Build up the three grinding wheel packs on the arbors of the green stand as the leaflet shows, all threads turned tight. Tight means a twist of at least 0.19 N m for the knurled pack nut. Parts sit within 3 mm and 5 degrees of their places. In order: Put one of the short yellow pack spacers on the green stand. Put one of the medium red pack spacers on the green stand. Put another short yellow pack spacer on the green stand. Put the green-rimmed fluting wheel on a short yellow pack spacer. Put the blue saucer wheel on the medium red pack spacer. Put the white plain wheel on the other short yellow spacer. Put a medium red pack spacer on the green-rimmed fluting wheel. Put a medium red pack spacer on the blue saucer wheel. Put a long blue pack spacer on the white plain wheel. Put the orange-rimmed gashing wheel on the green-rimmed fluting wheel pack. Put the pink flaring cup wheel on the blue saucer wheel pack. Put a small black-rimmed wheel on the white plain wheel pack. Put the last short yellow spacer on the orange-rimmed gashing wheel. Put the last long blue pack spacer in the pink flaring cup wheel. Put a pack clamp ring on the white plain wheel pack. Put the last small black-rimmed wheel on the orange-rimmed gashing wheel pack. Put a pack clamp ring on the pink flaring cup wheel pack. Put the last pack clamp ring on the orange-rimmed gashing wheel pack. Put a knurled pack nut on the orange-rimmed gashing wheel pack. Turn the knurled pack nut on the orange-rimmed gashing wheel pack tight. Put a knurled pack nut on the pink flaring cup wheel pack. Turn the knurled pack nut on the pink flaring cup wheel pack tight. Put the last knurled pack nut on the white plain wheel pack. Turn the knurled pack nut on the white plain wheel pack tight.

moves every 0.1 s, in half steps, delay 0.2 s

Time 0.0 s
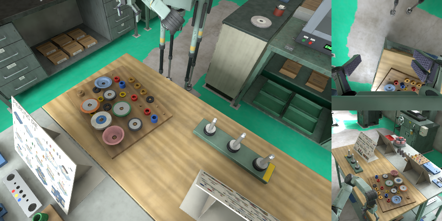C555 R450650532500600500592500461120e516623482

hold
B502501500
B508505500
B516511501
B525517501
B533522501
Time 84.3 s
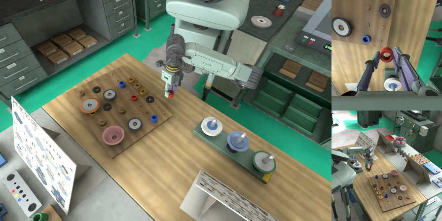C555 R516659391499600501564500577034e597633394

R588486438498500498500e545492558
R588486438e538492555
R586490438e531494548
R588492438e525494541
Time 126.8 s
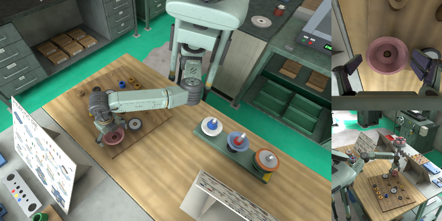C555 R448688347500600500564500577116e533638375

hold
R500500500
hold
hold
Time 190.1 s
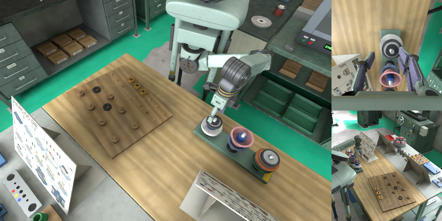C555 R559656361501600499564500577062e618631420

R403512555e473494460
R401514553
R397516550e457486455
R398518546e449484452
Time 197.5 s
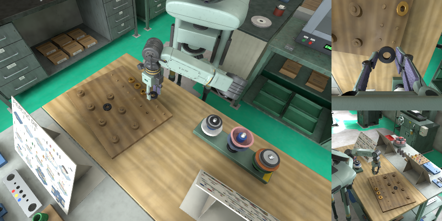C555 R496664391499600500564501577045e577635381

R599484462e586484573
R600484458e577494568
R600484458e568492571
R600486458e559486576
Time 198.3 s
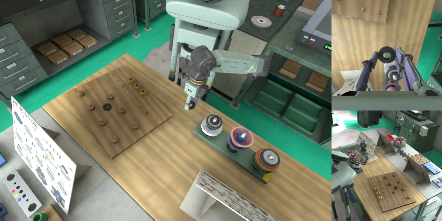C555 R539657373499600500564500577045e612631410

R593496443e518498532
R592500440e513498524
R590500440e506496517
R590500440e503502504
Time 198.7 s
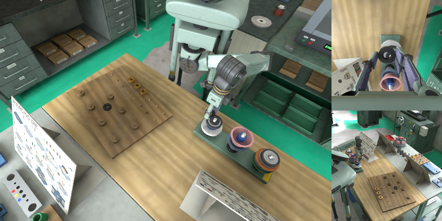C555 R560656361499600501564500577045e617632419

R592502438e503510494
R586502440e497500494
R581502443e493496491
R564500455e493498489
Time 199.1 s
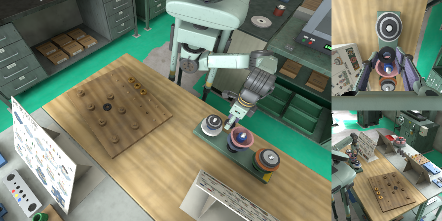C555 R579656348499600501564500577045e619632420

R542502469
R520502482
hold
hold
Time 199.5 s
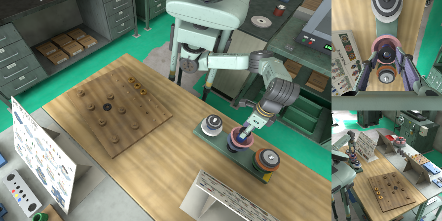C555 R592656340500600500564500577045e617632418

hold
R500498500
hold
R500504500
R500514500
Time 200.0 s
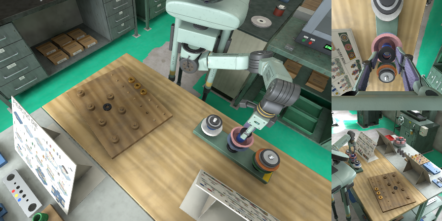C555 R592656339500600500564500577045e617632418

R500522500
R500522500
R500518500
R500516500
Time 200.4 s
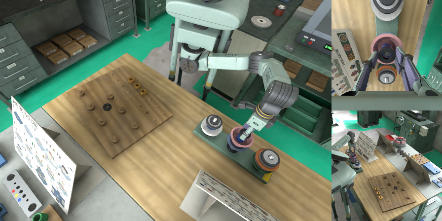C555 R592659339500600500564500577045e618633418

R500512500
R500506500
hold
hold
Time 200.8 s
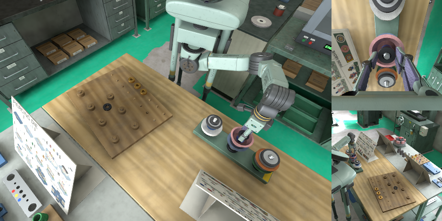C555 R592662339500600500564500577045e619635418

hold
R500500500500500500513
hold
hold
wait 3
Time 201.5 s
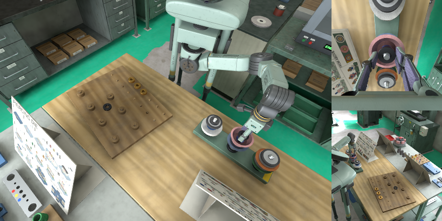C555 R592663339500600500564500577045e619636418

hold
hold
R496488502
R491468505
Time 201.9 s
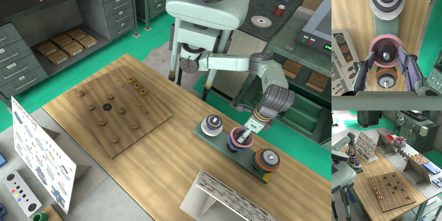C555 R592663339500600500564500577058e619636419

R470462519500502500504
R441470539
R419484555e503494512
R408494562500502500500e503498508
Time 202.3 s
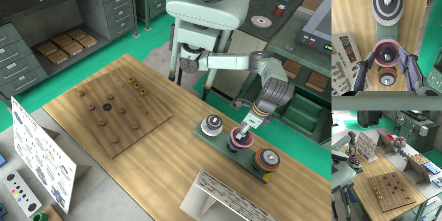C555 R585657344500600500564500577062e618632419

R408500560500504500500
R408500560e497500494
R406500561502504502500e493500487
R404504559e486496480
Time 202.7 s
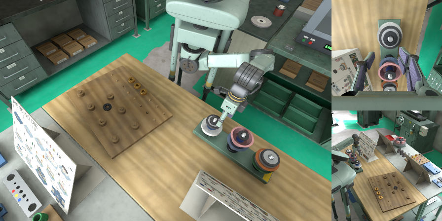C555 R567656355501600499566500575062e618631421

R403506553502504500500e481496470
R399510550
R398514544502504502500e467492456
R397516538e460492451
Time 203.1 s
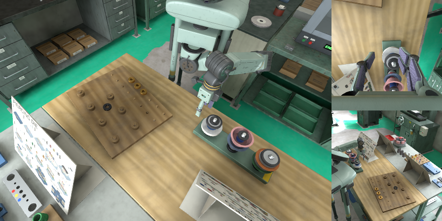C555 R547656368501600499568500574062e615630417

R393520532502504502500e450484450
R392524527e441476453
R392526525500504502500e436480448
R395526522500504502500e430504431
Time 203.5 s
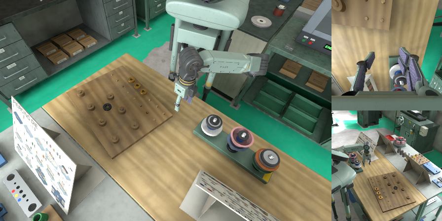C555 R524660376501600500569500572062e606627407

R391528521e418512426
R391528519502504502500e412522427
R391526521500504502500e407514438
R393526521500504502500e402518444
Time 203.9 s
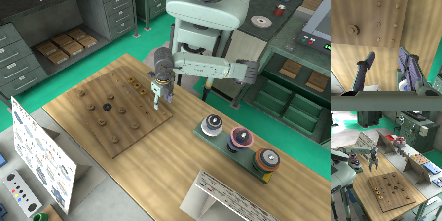C555 R501666381501600500571499571062e591625394

R393528521e396524447
R393528519500502502500e396516461
R393528521500504502500
R393526521500504502500
